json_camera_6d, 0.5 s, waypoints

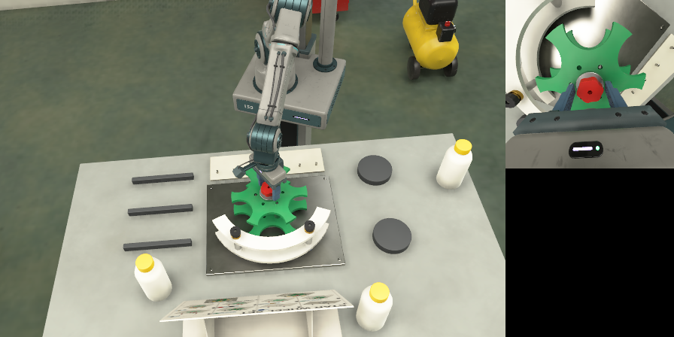R 47 59 1387, 7 61 79, -59 -62 53, 57. Base. Camera 1259, -7 -61 -79
{"arm": {"position": [0.047, 0.059, 1.387], "rotation": [-0.807, 0.499, -0.316, -0.587, -0.615, 0.527], "gripper": 0.057}, "base": [0.000, 0.000, 0.000]}

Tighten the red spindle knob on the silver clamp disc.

{"arm": {"position": [0.047, 0.058, 1.387], "rotation": [-0.615, 0.649, -0.448, -0.786, -0.455, 0.419], "gripper": 0.017}, "base": [0.000, 0.000, 0.000]}
